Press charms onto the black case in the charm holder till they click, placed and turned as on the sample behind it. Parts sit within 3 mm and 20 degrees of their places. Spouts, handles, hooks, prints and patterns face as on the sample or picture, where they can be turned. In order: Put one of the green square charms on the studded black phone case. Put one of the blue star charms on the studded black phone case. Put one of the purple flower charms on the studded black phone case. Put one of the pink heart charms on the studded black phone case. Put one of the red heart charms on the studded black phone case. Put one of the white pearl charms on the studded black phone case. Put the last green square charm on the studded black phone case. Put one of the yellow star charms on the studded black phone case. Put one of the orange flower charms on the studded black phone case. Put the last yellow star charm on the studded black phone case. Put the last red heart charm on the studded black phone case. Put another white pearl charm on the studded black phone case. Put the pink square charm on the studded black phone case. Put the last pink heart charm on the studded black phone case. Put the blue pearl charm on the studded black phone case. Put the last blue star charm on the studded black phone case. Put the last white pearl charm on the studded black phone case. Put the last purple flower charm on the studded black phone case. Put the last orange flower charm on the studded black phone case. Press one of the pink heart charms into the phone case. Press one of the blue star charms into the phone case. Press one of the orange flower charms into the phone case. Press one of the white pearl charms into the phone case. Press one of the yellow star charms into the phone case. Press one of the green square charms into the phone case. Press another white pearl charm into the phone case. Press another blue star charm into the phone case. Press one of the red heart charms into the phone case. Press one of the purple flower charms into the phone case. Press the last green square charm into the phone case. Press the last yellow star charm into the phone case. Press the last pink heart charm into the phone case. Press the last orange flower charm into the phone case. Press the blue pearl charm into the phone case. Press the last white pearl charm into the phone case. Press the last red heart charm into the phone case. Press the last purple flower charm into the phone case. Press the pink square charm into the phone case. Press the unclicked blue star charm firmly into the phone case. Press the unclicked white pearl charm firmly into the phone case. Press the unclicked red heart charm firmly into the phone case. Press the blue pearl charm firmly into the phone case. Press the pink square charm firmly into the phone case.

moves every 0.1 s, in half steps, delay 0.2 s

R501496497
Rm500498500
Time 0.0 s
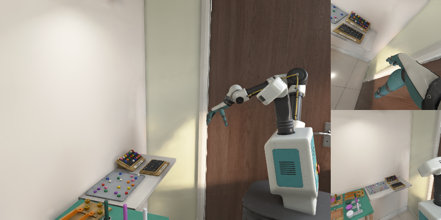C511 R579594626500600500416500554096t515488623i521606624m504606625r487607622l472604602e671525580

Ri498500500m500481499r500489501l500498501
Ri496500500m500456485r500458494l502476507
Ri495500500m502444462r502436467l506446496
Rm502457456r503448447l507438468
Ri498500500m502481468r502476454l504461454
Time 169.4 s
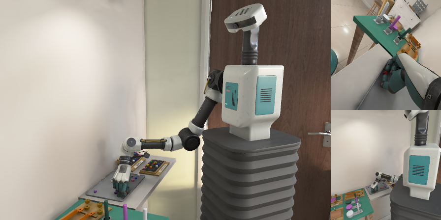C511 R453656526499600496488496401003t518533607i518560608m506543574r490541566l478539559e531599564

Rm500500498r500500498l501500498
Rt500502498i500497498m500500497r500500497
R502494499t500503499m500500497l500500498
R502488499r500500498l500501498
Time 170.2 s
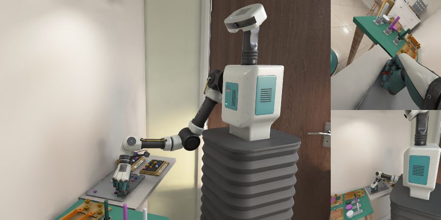C511 R453654526499600496488496401002t517533606i518558608m507543570r490540563l479540556e531599564

R506470515500520500500
R510472524500530500500
R514476535500536500500
R516480544500538500500
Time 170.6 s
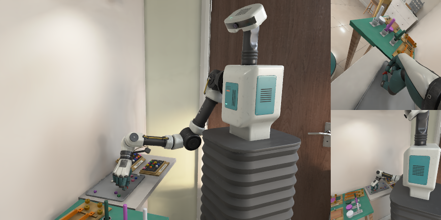C511 R454649527499600496481496402002t517534606i518558608m507543569r490541562l479540556e534600567

R517488550500540500500
R518494552500542500500
R519496553500542500500
R519496553500540500500
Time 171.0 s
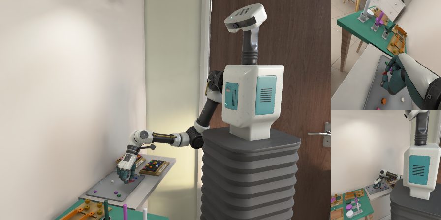C511 R457645536498600496455496411002t517534606i518558608m507543569r490541562l479540556e543601578

R519498553500540500500
R516498552500540500500
R517498554500540500500
R517498554500542500500
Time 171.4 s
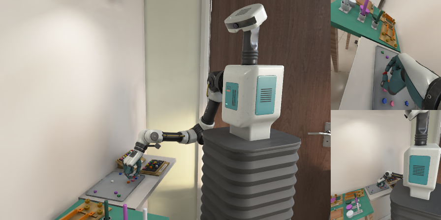C511 R460645547497600497431496428002t517534606i518558608m507543569r490541562l479540556e553599590

R519498553500542500500
R519500553502542499500
R517498554502540499500
R517498554500542500500
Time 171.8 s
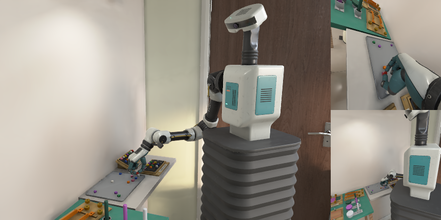C511 R464645559496600498413496451002t517534606i518558608m507543569r490541562l479540556e561596599

R516498552500542500500
R518500552500542500500
R516498552502540499500
R517498554502540499500
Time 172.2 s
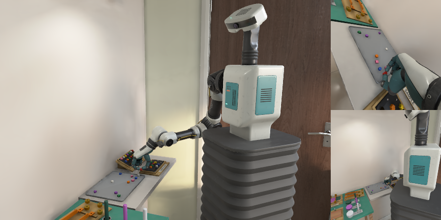C511 R467645571496600499402496478002t517534606i518558608m507543569r490541562l479540556e568591606

R516498552500542500500
R517500554500542500500
R517498554500542500500
R518498552502542499500
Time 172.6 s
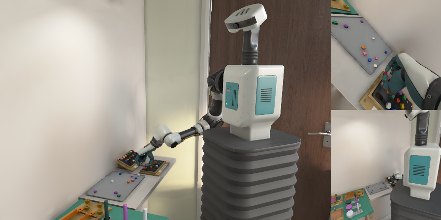C511 R471645582496600500400496507002t517534606i518558608m507543569r490541562l479540556e571586611

R517498550502542499500
R516498552500540500500
R516498552500540500500
R517498554502542499500
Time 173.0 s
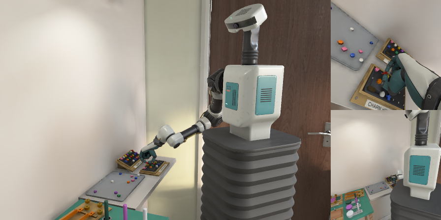C511 R475645594496600501407496537002t517534606i518558608m507543569r490541562l479540556e572581616

R516498552502542499500
R516498552500540500500
R515498551500540500500
R515498546501542497500
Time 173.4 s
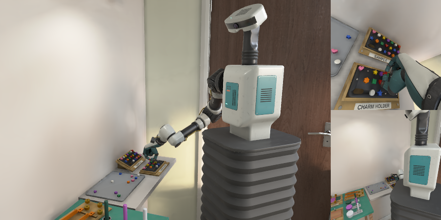C511 R478645605497600502422496562002t517534606i518558608m507543569r490541562l479540556e571576621

R512498539501542497500
R511500533500542500500
R509504525500538500500
R507508517502532499500
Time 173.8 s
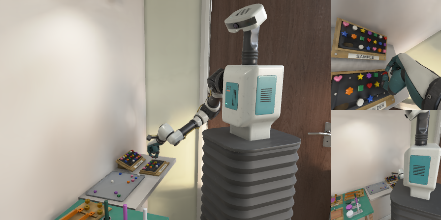C511 R482645615498600503443497582002t517534606i518558608m507543569r490541562l479540556e568573624

R503506510502526499500
R501504506502518499500
hold
R499498498500502500500
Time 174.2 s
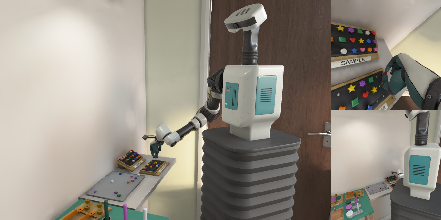C511 R483647620499600503464496593002t517534606i518558608m507543569r490541562l479540556e567577620

hold
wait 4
R496498497
hold
hold
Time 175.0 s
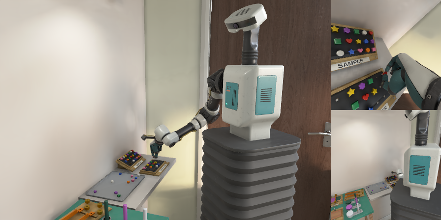C511 R483647620499600504467496594002t517534606i518558608m507543569r490541562l479540556e567578619

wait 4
R500502500500506500500
R500506500500510500500
R497510499500510500500
R497512499502508499500
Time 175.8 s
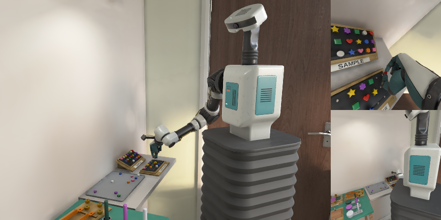C511 R483648621499600503469496595002t517534606i518558608m507543569r490541562l479540556e566579619

R499510498502506499500
R501508497
R499504498
hold
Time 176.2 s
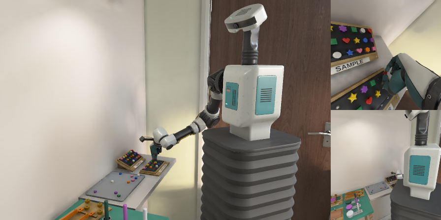C511 R483651621499600504475496597002t517534606i518558608m507543569r490541562l479540556e566583615

hold
hold
Rt501500500i500499499
Rt499500500i500499500
Rt500498500i500502500
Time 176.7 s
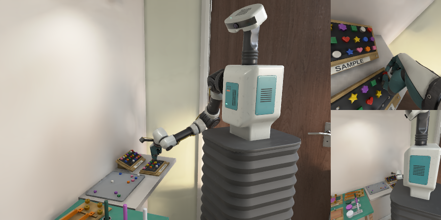C511 R483651621499600504475496597002t517534606i518558608m507543569r490541562l479540556e566584614

Rt500495501i500504500
Rt500493500i499508499m500500501r500500501l500500501
Rt500495500m500500503r500500502l500500502
Rt500499500i499504500m500500504r500499503l500499503
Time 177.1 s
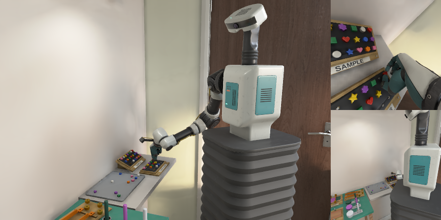C511 R483651621499600504475496597005t517532606i518560608m507543569r490541562l479540556e566584614

Rt500501500r500500502
Rm500500502r500500502
R499496498r500500501
R499494498l500500501
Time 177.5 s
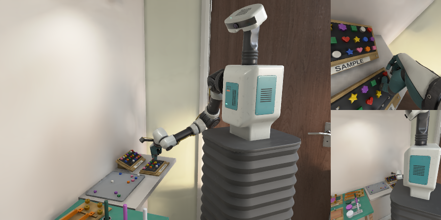C511 R483651621499600504475496597012t517528607i517566608m507543573r490541565l479539559e566584614

R499492498
R501486497i500499500
R501480497
R498478492500496500500
R494480485500490500500
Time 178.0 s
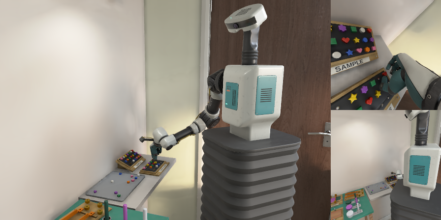C511 R483650621499600504475496597012t517528607i517566608m507543574r490541566l478539560e566583615

R489482470500482500500
R480484454500472500500
R474488433500466500500
R467494416500464500500
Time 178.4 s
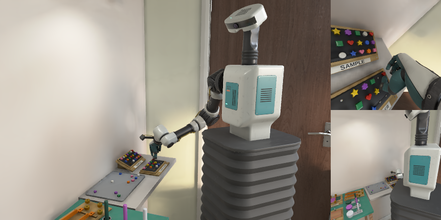C511 R482647618499600504468496595011t517528607i517565608m507543574r490541566l478539560e566581617

R462496402500464500500
R459498397501462502500
R459500397501462502500
R462506402500462500500
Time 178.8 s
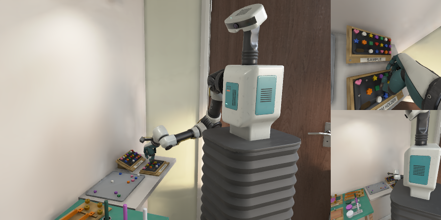C511 R475645602498600503446496584011t517528607i517565608m507543574r490541566l478539560e567592604

R466510414500462500500
R473514431498462501500
R478516446498464501500
R487518462500470500500
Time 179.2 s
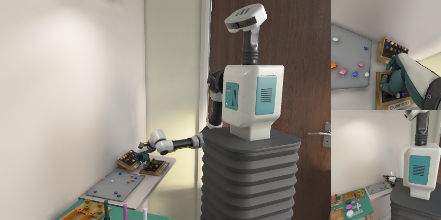C511 R468647583497600503425496567011t517528607i517565608m507543574r490541566l478539560e566602586

R491516473500478500500
R494514485498484501500
R497510490
R500506496
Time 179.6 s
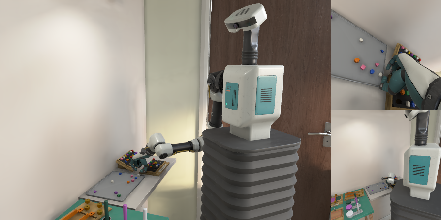C511 R464651574497600503413496549011t517528607i517565608m507543574r490541566l478539560e566604580

R501502497
hold
hold
hold
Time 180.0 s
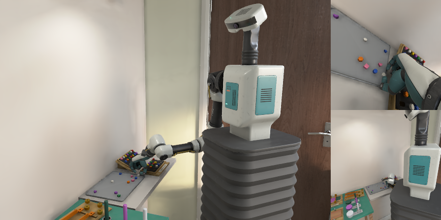C511 R464652573496600501411496546011t517528607i517565608m507543574r490541566l478539560e566604580

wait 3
R499502498
R502508499502498499500
R502510499
R502508499
R501506497
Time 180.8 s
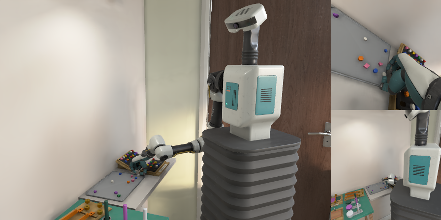C511 R464654573497600502411496545011t517528607i517565608m507543574r490541566l478539560e566604580

hold
hold
hold
R499500498t500505500i501495500
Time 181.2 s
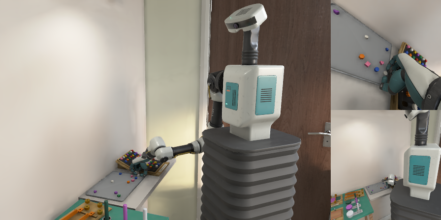C511 R464655573497600502411496545011t517528607i517565608m507543574r490541566l478539560e566604579

R499502498
Ri500495500
Ri500495500
Rt500502500i500495500
Rt500498500i500495500
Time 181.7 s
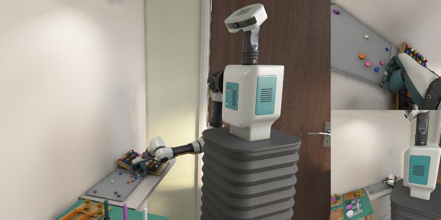C511 R464656573497600502411496545005t517532607i518561608m507543574r490541566l478539560e566604579

Rt500500499i500499499l500500499
Rm500500498r500500498l501500498
Rt501504499i501498499m500500497r500500497l501500497
hold
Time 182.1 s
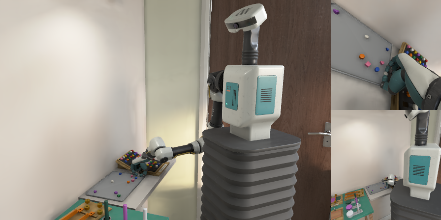C511 R464656573497600502411496545004t517531607i518557608m507543574r490541566l478539560e566604579

Ri500498499m500500498r499500498
R499494498t500502499i500498499l500501499
R499488498m500501499r500501499
R499480498
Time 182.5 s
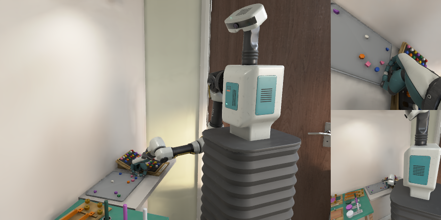C511 R464656573497600502411496545002t518533607i519558608m507543571r490540563l479539557e566604579

R502476499501502502500
R505472504501506502500
R508472511500514500500
R513472525500524500500
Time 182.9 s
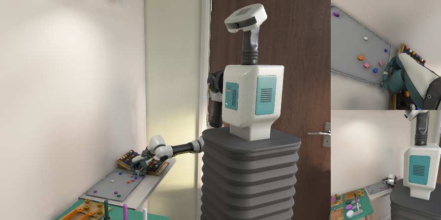C511 R464653573497600502411496545002t518533606i518558608m507544570r490541562l479540556e566604580

R518476538500530500500
R523482549500534500500
R526488554499536498500
R524492550500538500500
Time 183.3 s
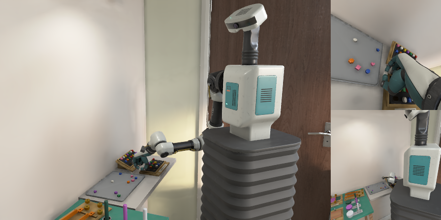C511 R466648578496600503419495558002t518533606i519558608m507544570r490541562l479540556e567603583

R521496543502536499500
R516500530502532499500
R510502519502528499500
R506502511502520499500
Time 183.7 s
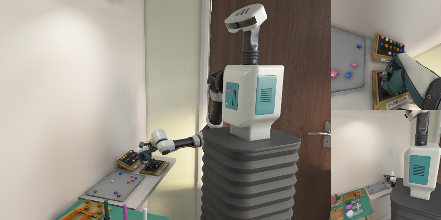C511 R472647589497600503437496577002t518533606i519558608m507544570r490541562l479540556e567600590

R503502505500512500500
hold
hold
hold
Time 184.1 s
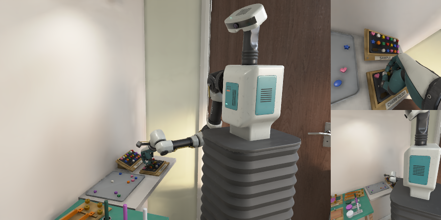C511 R473647592498600504449496586002t518533606i519558608m507544570r490541562l479540556e565600590

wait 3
R502500499
R500504500
R501508502
R500510500
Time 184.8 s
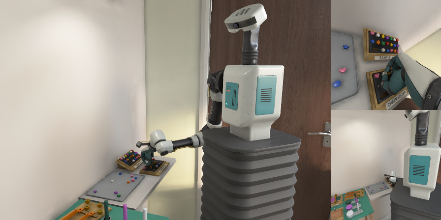C511 R473648593498600503449496586002t518533606i519558608m507544570r490541562l479540556e565600590

R500510500
R499506498
R499502498
hold
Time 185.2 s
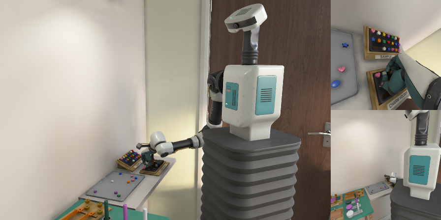C511 R473650593498600503449496586002t518533606i519557608m507544570r490541562l479540556e566601589

R500500500
hold
hold
hold
